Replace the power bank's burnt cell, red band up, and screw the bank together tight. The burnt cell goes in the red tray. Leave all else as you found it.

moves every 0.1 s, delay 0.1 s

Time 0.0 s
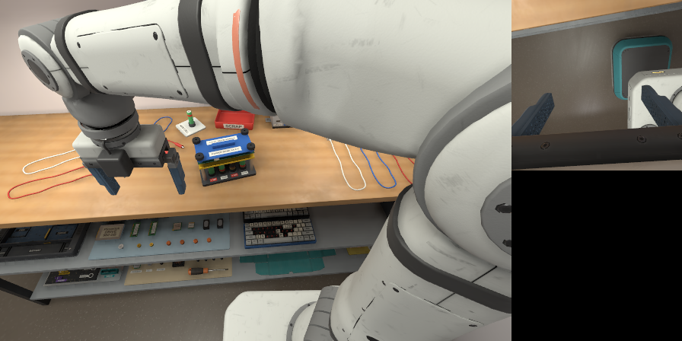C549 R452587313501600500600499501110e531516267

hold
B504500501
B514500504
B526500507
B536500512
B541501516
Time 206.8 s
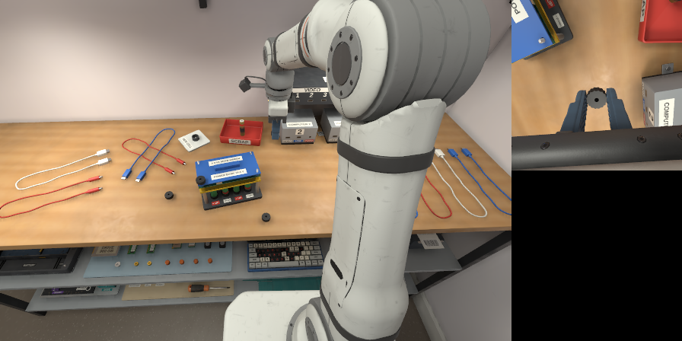C549 R514615385501600500495500600024e530523300

R481498483499448500500
R480500482500447500500
R481500482500447500500
R481500481500448500500
R481500483500450500500
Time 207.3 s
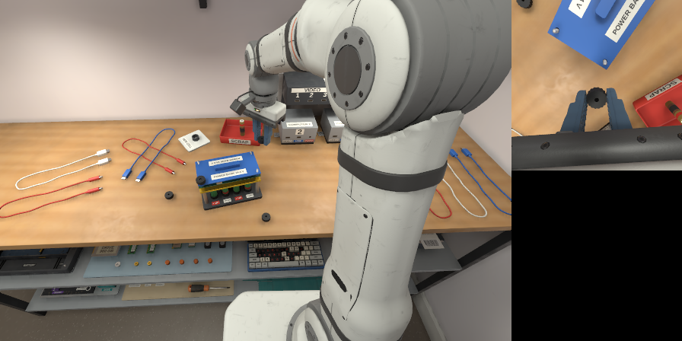C549 R503614375501600500411501545024e528521292

R485500486500459500500
R489500490499471500500
R494500495499485500500
hold
hold
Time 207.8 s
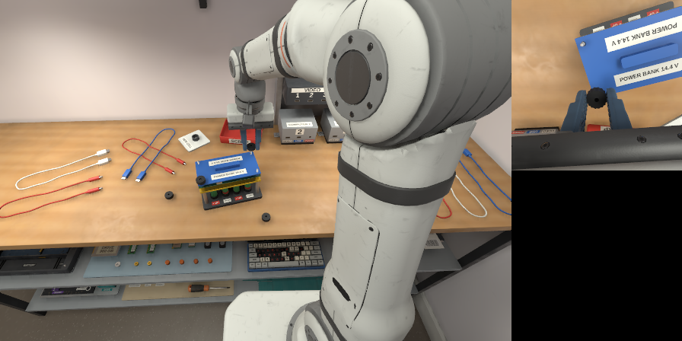C549 R497614370501600500400501492024e527520290

R501500500500500500500
hold
R500500501
R500503505
R500506509
R500508507
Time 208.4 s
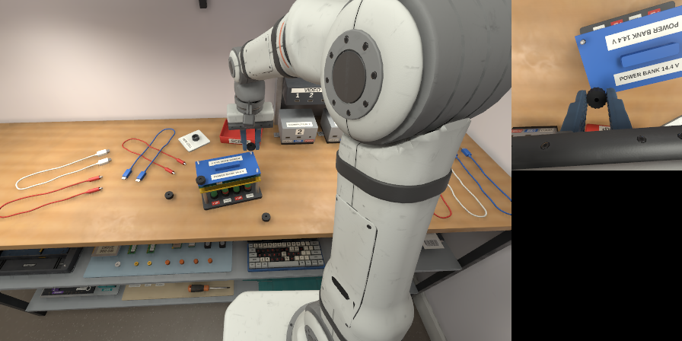C549 R497615371501600500400501492024e527520290

R499507503501500501500
R500506500
R500506499
R500507500
R500507500
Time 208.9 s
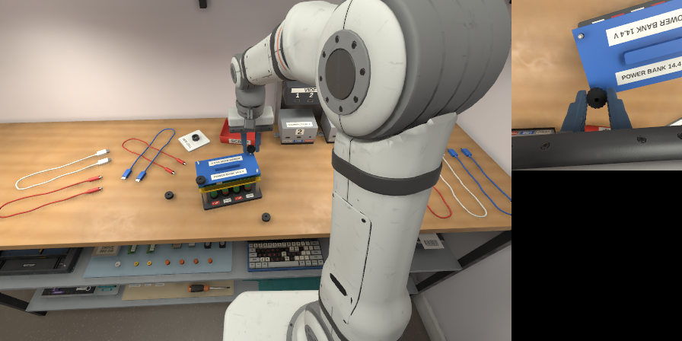C549 R497618372500600500400500492024e526521293

hold
R500501500
hold
hold
R500501500500525500500
R500501500500550500500
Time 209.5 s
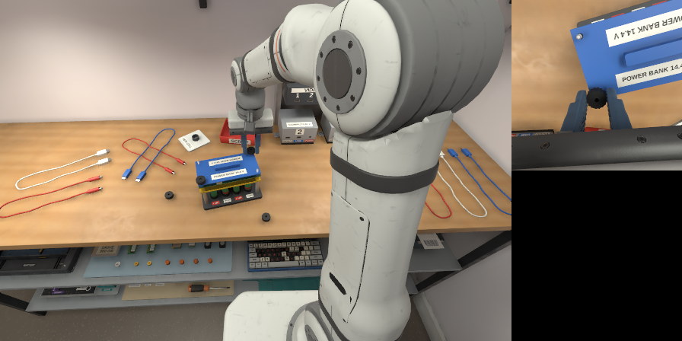C549 R497620373500600500400500505024e526521294

R500501500500560500500
R500501500500561500500
R500501500500562501500
R500501500500562501500
R500501500500561501500
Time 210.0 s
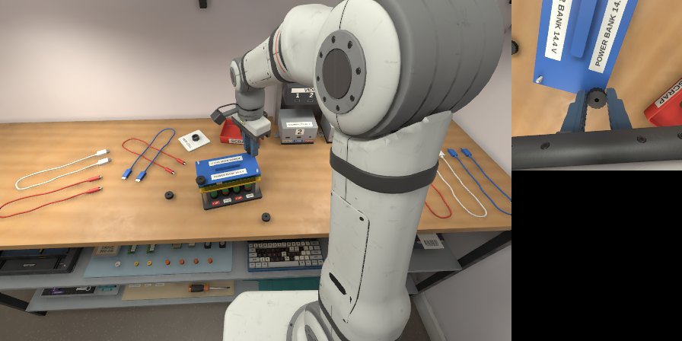C549 R497620373500600500460500592024e526521294

R500501500500561501500
R500501500500562501500
R500501500500562500500
R500501500500562500500
R500501500500562501500
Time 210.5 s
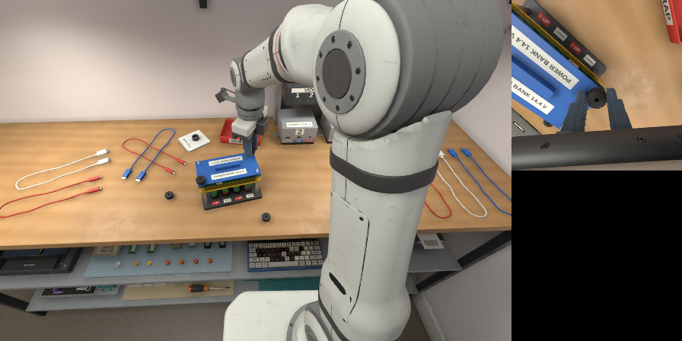C549 R497620372501600500556500583024e526521294

R500501500500562501500
R500501501500561501500
R500501501500561501500
R500501501500562501500
R500501501500562501500
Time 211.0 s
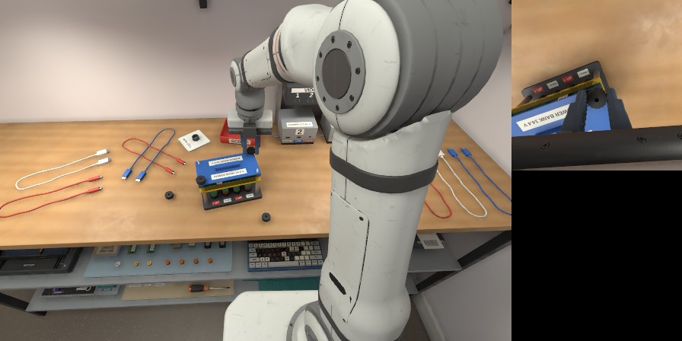C549 R497620372500600500599500486024e526521294

R500501501500561501500
R500501501500561501500
R500501501500562500500
R500501500500562500500
R501501500501561501500
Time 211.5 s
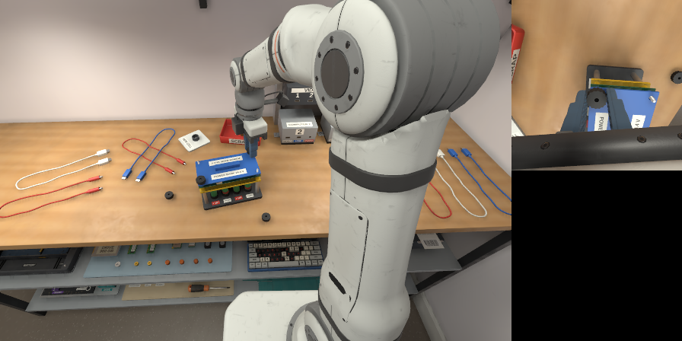C549 R497620372500600500519500402024e526521294

R501501500501561501500
R501501500500557500510
R501500500500535500500
R500500500500508500500
R500499500500476500500
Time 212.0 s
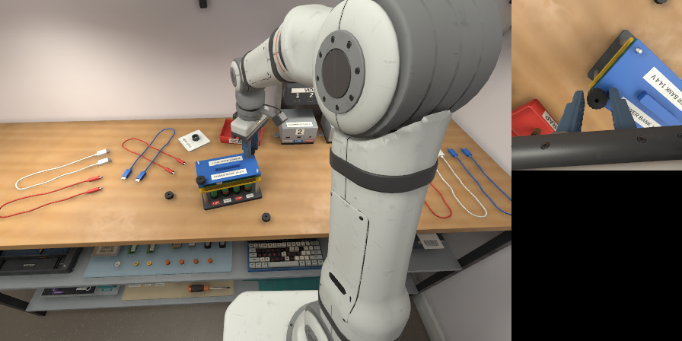C549 R497620372500600500449500414034e526521294

R500500500500452500500
R500500500500441500500
R500500500500440499500
R500500500500439499500
R500500500500439500500
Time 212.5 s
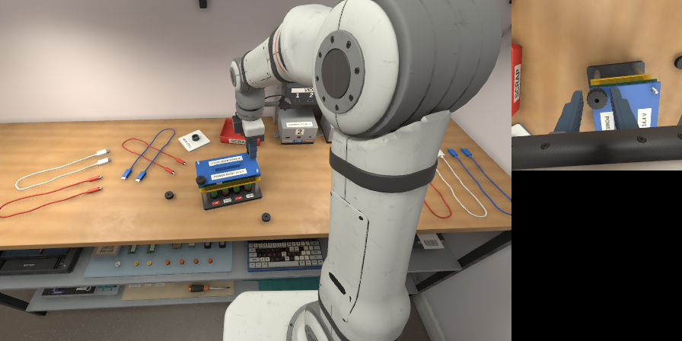C549 R497620372501600500534500406034e526521294

R500499500500439500500
R500499500500439500500
R500500500500439500500
R500500500500440500500
R500500500500440499500
